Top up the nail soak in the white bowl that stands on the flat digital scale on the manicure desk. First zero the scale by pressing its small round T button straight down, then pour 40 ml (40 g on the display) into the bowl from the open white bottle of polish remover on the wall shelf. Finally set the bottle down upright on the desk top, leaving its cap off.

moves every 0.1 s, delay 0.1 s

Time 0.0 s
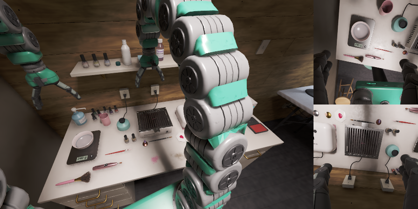C542 R488582387500600500407500462126t500425646i512574647m488574647e512505330 L389582347500600500593500538126t500575645i512426647m488426647e413505289

hold
L499506497500500501500
L497517493499501502500
L495530489499503503500
L494542484499504505500
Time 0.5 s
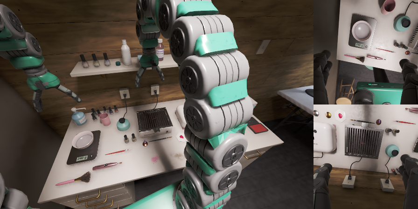C542 R488582387500600500407500462126t500425646i512574647m488574647e512505330 L388586345498600499593502537126t500575645i512426647m488426647e414506289

L494549481499504506500
L493552479498504506500
L493553479498504506500
L493551480498504506500
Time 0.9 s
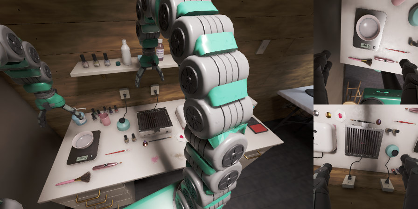C542 R488582387500600500407500462126t500425646i512574647m488574647e512505330 L385610336489599497595511530126t500575645i512426647m488426647e417512288

L493550480498504506500
L493551480498504506500
L494552481499504506500
L494552483499504506500
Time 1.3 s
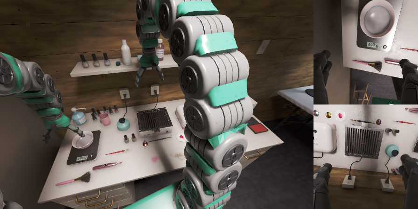C542 R488582387500600500407500462126t500425646i512574647m488574647e512505330 L382631328481598495595520524126t500575645i512426647m488426647e420521291

L495553486499503504500
L497553492500502502500e494530522
L499548497e492529522
L500538499e495524518
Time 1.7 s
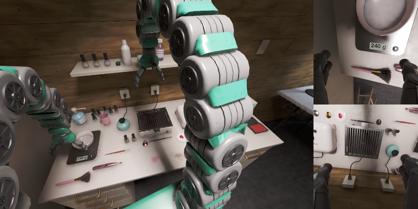C542 R488582387500600500407500462126t500425646i512574647m488574647e512505330 L380651324477597494595524521126t500575645i512426647m488426647e420530298

L501523499500500501500e497515511
Le499506504
hold
hold
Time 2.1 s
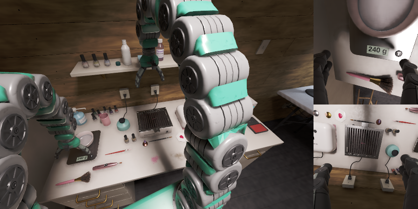C542 R488582387500600500407500462126t500425646i512574647m488574647e512505329 L380659324476597494595525521126t500575645i512426647m488426647e418537303

L500502500
L499511501
L499520502
L499522502
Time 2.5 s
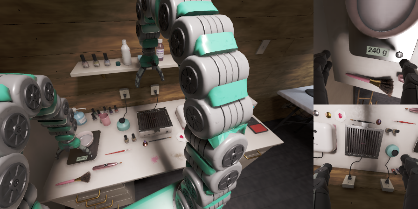C542 R488582387500600500407500462126t500425646i512574647m488574647e512505330 L380662324476597494595524521126t500575645i512426647m488426647e418538304

L500517501501500500500
L500511500
L500508500
L500507500
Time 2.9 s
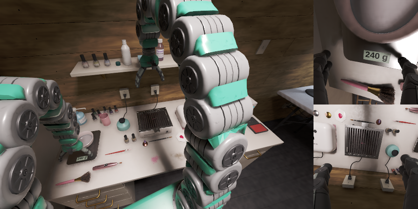C542 R488582387500600500407500462126t500425646i512574647m488574647e512505329 L380669325476597495595524521126t500575645i512426647m488426647e417544308

L500506500
hold
hold
hold
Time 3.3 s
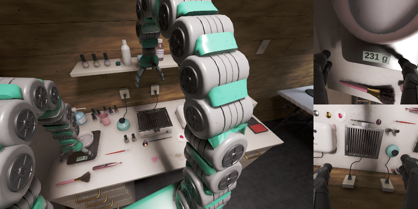C542 R488582387500600500407500462126t500425646i512574647m488574647e512505330 L380670325478597495595523521126t500575645i512426647m488426647e415545309

R499497498501507500500 L500493500
R498494495501516501500t500505502i500496501m500496501 L500480500
R496490492502526502500t500502500i500498500m500498500 L499464500
R495488490503534503500t500505502i500496502m500496502 L497453499500500500500
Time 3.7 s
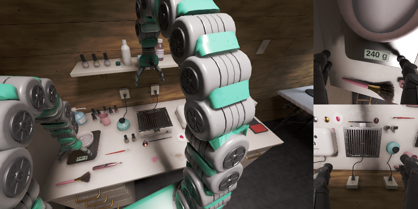C542 R487580386499600502402499482126t500428647i512571647m488571647e511504326 L380662324477597495595524521126t500575645i512426647m488426647e417539305

R495486490504537504500t500517504i500487503m500487503 L493448498501500497500
R494486491504537505500t500502499i500497499m500497499 L490449495500500495500
R494487492504537506500t500498497 L487449494500500494500
R494488492504537507500t500495497i500502498m500502498 L485450494501500493500
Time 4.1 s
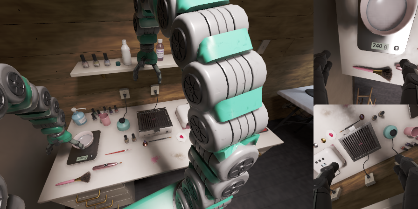C542 R485574383496600508404494528112t500435648i512564648m488564648e511502319 L377643324481598496596519522126t500575645i512426647m488426647e414528294

R494487493505536508500t500501499i500499499m500499499 L483449494501499492500
R493487495505535510500t500508501i500494501m500494501 L483449493501499492500e474477467
R492486498506535512500t500521502i500484502m500484502 L483449494501500493500e475479469
R492486499506535513500t500503499i500497499m500497499 L485452493501500493500
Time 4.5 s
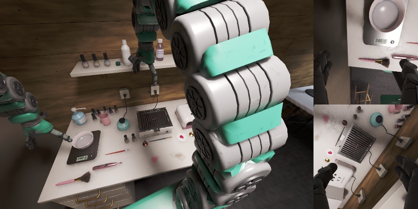C542 R482569380490598519432480571107t500438647i512562648m488562648e510499309 L371622321492600499597508522126t500575645i512426647m488426647e405517280

R492486501505535515500t500497498i500500498m500500498 L487460494501500494500
R491487504505534516500t500496499i500501499m500501499 L490471495500500495500
R491487506505533518500t500514501i500488501m500488501 L494485498
R490486508506531519500t500502500i500497500m500497500 L498496499
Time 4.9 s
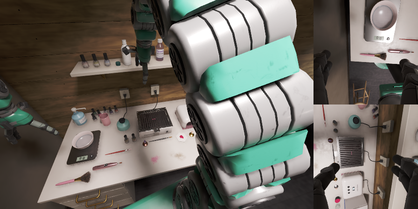C542 R478564382483593533480464591099t500441646i512557647m488557647e508499299 L366607319499600500598500522126t500575645i512426647m488426647e398511270

R490487510506530521500t500503500i500498500m500498500
R489487513505530523500t500506499i500496500m500496500
R488487515505528525500t500500499i500500499m500500499
R487486517505527526500t500504500i500495500m500495500
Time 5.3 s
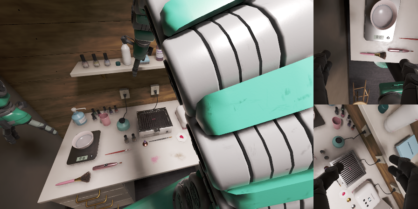C542 R474558387473583549532459586083t500450646i512551647m488551647e507500291 L366607319500600500598500522126t500575645i512426647m488426647e397510270

R487487519505525528500t500498499i500500499m500500499
R487488520505523529500t500505500i500495500m500495500e497508492
R486487522506521530500t500516499i500487500m500487500
R486487523506519531500t500502500i500497500m500497500
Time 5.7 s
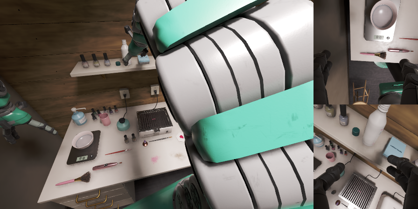C542 R468551395464566566572475565078t500452646i512547647m488547647e506503288 L366607319500600500598500522126t500575645i512426647m488426647e397510271

R488491519505514526500t500501500i500497500m500497500
R491493514504510520500t500494500i500504500m500504500
R495497508503505510500
R498500503501502504500
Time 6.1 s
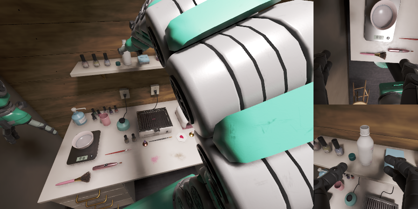C542 R464547403458548577588500548073t500454646i512544647m488544647e508505289 L366607319500600500598500522126t500575645i512426647m488426647e397510270

hold
R499500500
hold
hold
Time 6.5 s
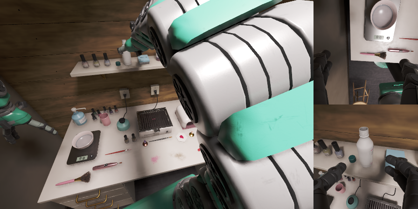C542 R464547403457547577588501548075t500453646i512545647m488545647e508505289 L366607319500600500598500522126t500575645i512426647m488426647e397510271

R495505507t500502500i500498500m500498500
R491511515t500506500i500496500m500496500
R486518524t500504500
R484520528t500504500i500497500m500497500
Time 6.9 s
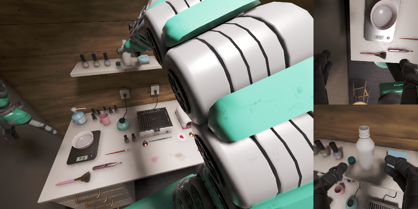C542 R461550408458547577588500548069t500457646i512543647m488543647e507506292 L366607319500600500598500522126t500575645i512426647m488426647e397510271

R483520530
R485518527t500505500i500495500m500495500
R489511519501500500500t500505500
R494506511t500505500i500495500m500495500
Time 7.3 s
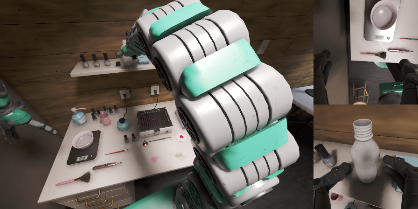C542 R455558419458548577588500548061t500461646i512539647m488539647e503509305 L366607319500600500598500522126t500575645i512426647m488426647e397510270

R497502504t500505500i500495500m500495500
Rt500505500i500495500m500495500
Rt500505500i500495500m500495500
Rt500505500i500495500m500495500
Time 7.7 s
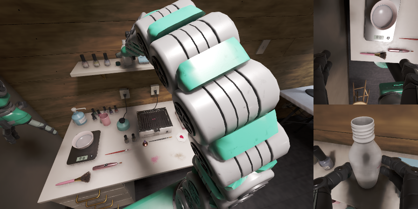C542 R453559421458547577588500548048t500468646i512533647m488533647e502510309 L366607319500600500598500522126t500575645i512426647m488426647e397510271

Rt500505500i500495500m500495500
Rt500506500i500494500m500498500
Rt500500499i500494500m500500499
Rt500503499i500498499m500497499
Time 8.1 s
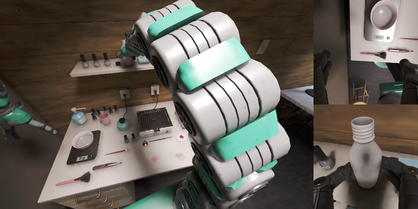C542 R453559421458547577588500548042t500471646i512529647m488531647e502510309 L366607319500600500598500522126t500575645i512426647m488426647e397510271

Rt500508498i500495499m500493499
Rt500514496i500492497m500490498
Rt500515496i500490497m500489498
Ri500490497
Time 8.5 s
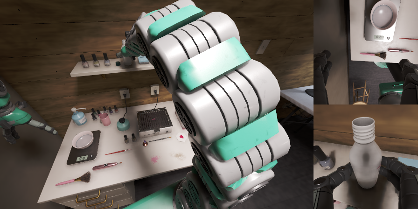C542 R453559421458547577588500548039t500472645i512528647m488530647e502510309 L366607319500600500598500522126t500575645i512426647m488426647e397510271

hold
Ri500490498
hold
R500495500
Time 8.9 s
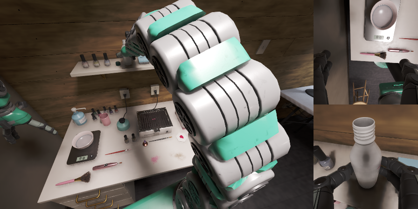C542 R453559421458547577588500548038t500473645i512527646m488529647e502510309 L366607319500600500598500522126t500575645i512426647m488426647e397510271

R501490498
R503487489
R506488477
R508492465
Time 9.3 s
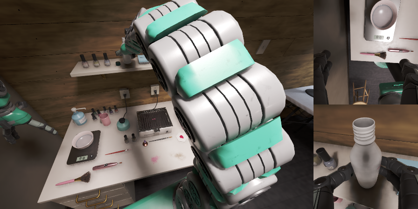C542 R455554416458547577588500548038t500473645i512527646m488529647e502509303 L366607319500600500598500522126t500575645i512426647m488426647e397510271

R510496456
R511498452
R511500454
R509499461
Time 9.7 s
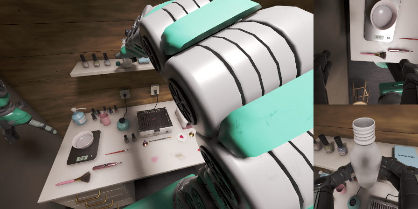C542 R458553400457546578588500548038t500473645i512527646m488529647e506507289 L366607319500600500598500522126t500575645i512426647m488426647e397510271

R507501472
R503500484
hold
hold
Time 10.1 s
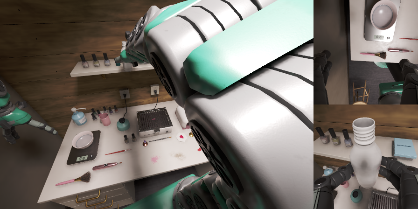C542 R460553390457547578588500548038t500473645i512527646m488529647e509507277 L366607319500600500598500522126t500575645i512426647m488426647e397510271

hold
R493508499501497499500
R484517498503494497500
R474529497505491495500
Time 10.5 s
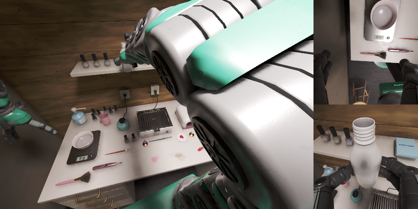C542 R459555390456546577586499550038t500473645i512527646m488529647e509507278 L366607319500600500598500522126t500575645i512426647m488426647e397510271

R468536496507489494500
R463541494507487494500
R463541494507486494500
R462542494507486494500
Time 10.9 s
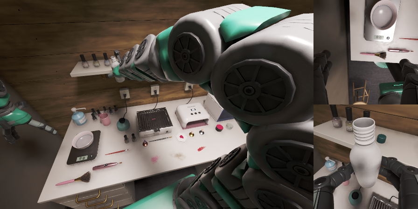C542 R445570388447544573576487563038t500473645i512527646m488529647e515509291 L366607319500600500598500522126t500575645i512426647m488426647e397510270

R463540495508487494500
R463540495508487494500
R463541495507486494500
R463542495507486494500
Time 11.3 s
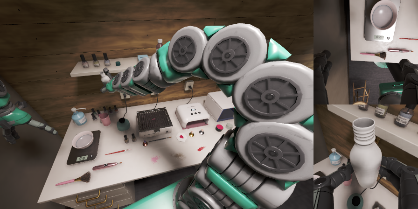C542 R429588386438542566561473575038t500473645i512527646m488529647e517519312 L366607319500600500598500522126t500575645i512426647m488426647e397510270

R463540494507486494500
R464541495507487494500
R464540495508486494500
R464541496507486494500
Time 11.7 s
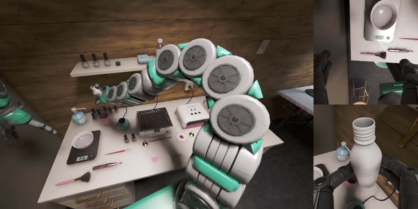C542 R413605384429542557543461581038t500473645i512527646m488529647e510533329 L366607319500600500598500522126t500575645i512426647m488426647e397510270

R463540496507486494500
R464542495507487494500
R464540495508487494500t500512497m500489497
R464540497508487494500
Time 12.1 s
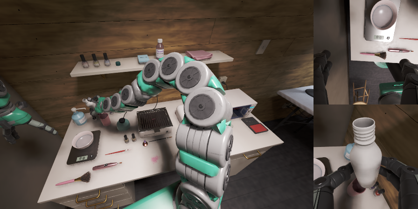C542 R396624381422543546520448583038t500473645i512527646m488529646e496551343 L366607319500600500598501522126t500575645i512426647m488426647e397510271

R465539496508486494500
R470541493509487494500
R477538492512488495500
R485536489514489496500
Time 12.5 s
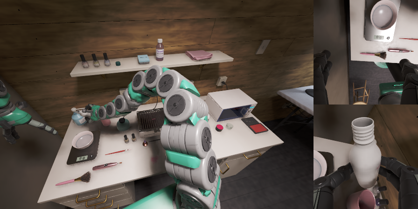C542 R383640379418544537500436577038t500473645i512527646m488529646e485565349 L366607319500600500598501522126t500575645i512426647m488426647e397510271

R491532488515490497500
R495526489513492498500
R497519492510494499500
R498509497
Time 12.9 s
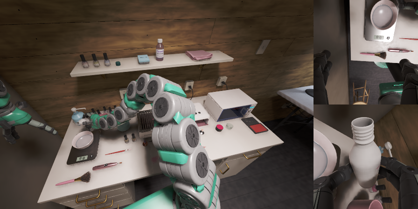C542 R380651374415540535490424564038t500473645i512527646m488529646e479573350 L366607319500600500598500522126t500575645i512426647m488426647e397510271

hold
R500500500500500500500
hold
R501500501501500500500
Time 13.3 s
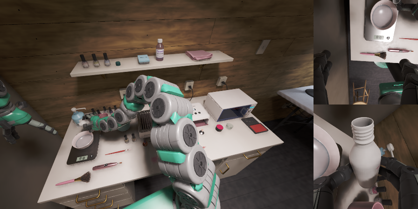C542 R380652374415539534489422562038t500473645i512526646m488529646e478575350 L366607319500600500598500522126t500575645i512426647m488426647e397510271

R501500503508500499500
R500500505515500499500
R500500504519500499500
R500501503520500499500t500514496m500490498
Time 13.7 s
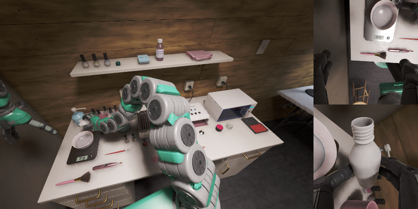C542 R380652375415535539488414550038t500473645i512526646m488529646e474575349 L366607319500600500598500522126t500575645i512426647m488426647e397510271

R500503502519500499500
R500506502518500500500
R500508501515500500500
R500510501512500500500
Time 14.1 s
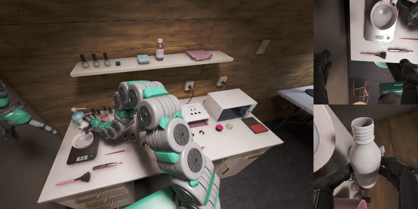C542 R380654377415524547487404526038t500473645i512527646m488529646e466578344 L366607319500600500598500522126t500575645i512426647m488426647e397510271

R500507501507501500500
hold
hold
hold
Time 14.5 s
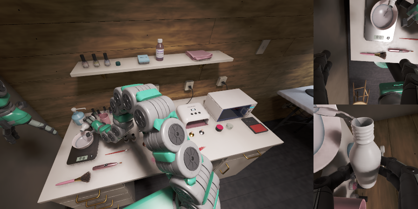C542 R380656377416520550487402518038t500473645i512526646m488529646e461583343 L366607319500600500598500522126t500575645i512426647m488426647e397510271

hold
hold
R500500500501500500500
hold
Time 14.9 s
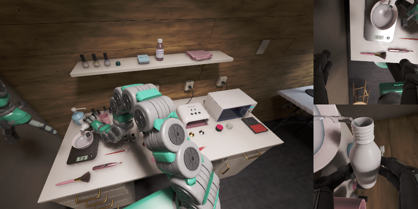C542 R380656377416520550487402518038t500473645i512526646m488529646e461583343 L366607319500600500598500522126t500575645i512426647m488426647e397510271

R500500500502500500500
R500500500502500500500
hold
hold
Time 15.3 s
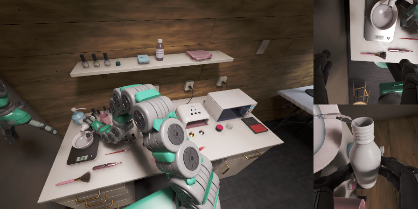C542 R380656377416519550487402515038t500473645i512526646m488529646e461583342 L366607319500600500598500522126t500575645i512426647m488426647e397510271

hold
R500500500501500500500
R500500500502500500500
hold
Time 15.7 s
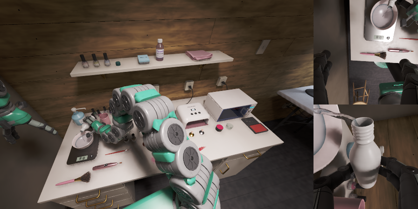C542 R380656377416518550487402514038t500473645i512526646m488529646e460584342 L366607319500600500598500522126t500575645i512426647m488426647e397510271

R500500500501500500500
R500500500502500500500
hold
R500501500502500500500
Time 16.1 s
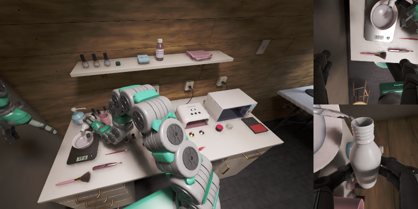C542 R380656377416517551487402512038t500473645i512526646m488529646e460584342 L366607319500600500598500522126t500575645i512426647m488426647e397510271

hold
R500501500501500499500
R500501500501500499500
R500500499501500500500
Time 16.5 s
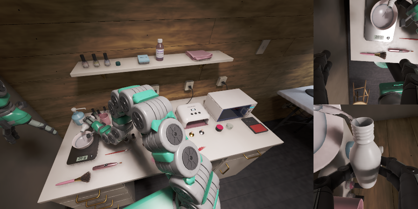C542 R380656377416517551486401510038t500473645i512526646m488529646e459585341 L366607319500600500598500522126t500575645i512426647m488426647e397510271

hold
R500500500
hold
hold
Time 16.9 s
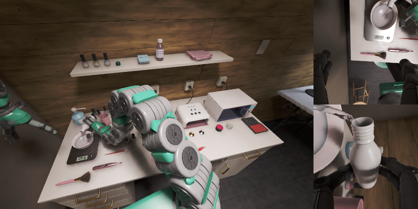C542 R380656377416516551487401510038t500473645i512526646m488529646e459585341 L366607319500600500598500522126t500575645i512426647m488426647e397510271

hold
hold
R500500500499500500500
hold
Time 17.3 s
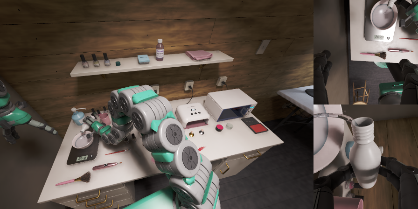C542 R380657377416516551487401510038t500473645i512526646m488529646e459585341 L366607319500600500598500522126t500575645i512426647m488426647e397510271

hold
hold
hold
R500500500501500500500
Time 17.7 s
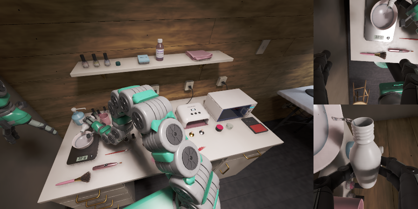C542 R380657377416517551487401511038t500473645i512526646m488529646e459585341 L366607319500600500598500522126t500575645i512426647m488426647e397510271

R500500500502500500500
hold
hold
R500499500499500500500
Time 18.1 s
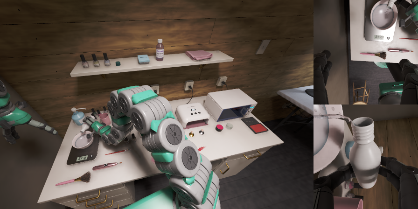C542 R380657377416516551487401509038t500473645i512526646m488529646e459585341 L366607319500600500598500522126t500575645i512426647m488426647e397510271

R500496500492500500500
R500492500485500501500
R500488499482500501500
R500488499481500501500
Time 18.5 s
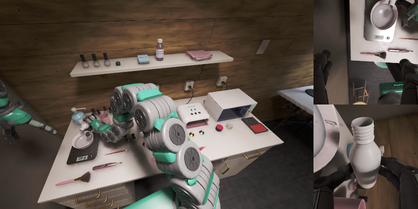C542 R380655377416522549488403522038t500473645i512526646m488529646e462582342 L366607319500600500598500522126t500575645i512426647m488426647e397510270

R500492498481499501500
R500496497483499500500
R500499498489500500500
hold
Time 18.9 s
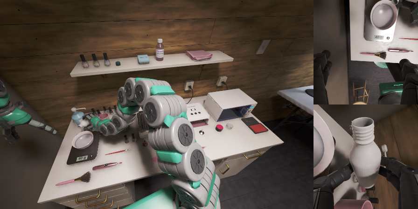C542 R380652376415533542488412546038t500473645i512527646m488529646e470575346 L366607319500600500598500522126t500575645i512426647m488426647e397510270

R500500499
hold
hold
hold
